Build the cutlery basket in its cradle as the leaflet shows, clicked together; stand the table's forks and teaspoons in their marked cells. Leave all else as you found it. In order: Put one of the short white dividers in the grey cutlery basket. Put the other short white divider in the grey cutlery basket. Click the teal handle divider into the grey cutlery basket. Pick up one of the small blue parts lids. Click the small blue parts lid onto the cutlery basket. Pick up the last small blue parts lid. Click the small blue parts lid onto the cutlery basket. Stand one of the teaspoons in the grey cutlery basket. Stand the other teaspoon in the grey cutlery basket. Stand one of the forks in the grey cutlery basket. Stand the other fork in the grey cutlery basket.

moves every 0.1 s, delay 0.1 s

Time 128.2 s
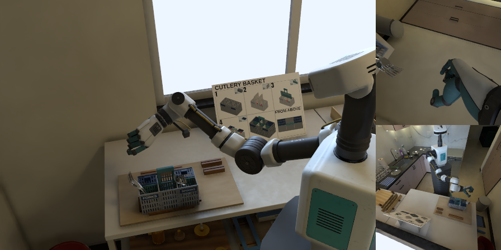C533 R430699528412546515483500401029t516517607i516577608m507544574r490541566l479539560e534692497

hold
R500498498
hold
hold
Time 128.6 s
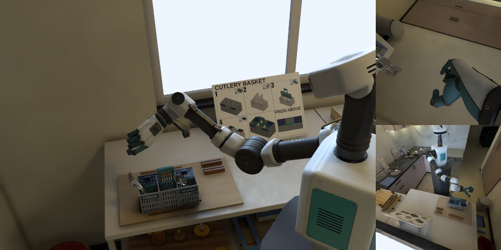C533 R430699528412546515483500401029t516517607i516577608m507544574r490541566l479539560e534692497

hold
hold
hold
hold
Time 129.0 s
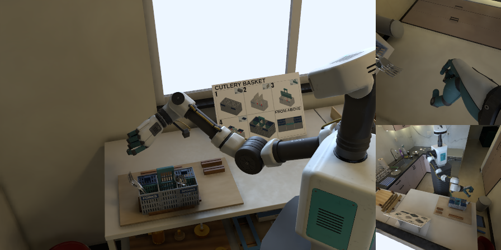C533 R430699528412546515483500401029t516517607i516577608m507544574r490541566l479539560e534692497

done
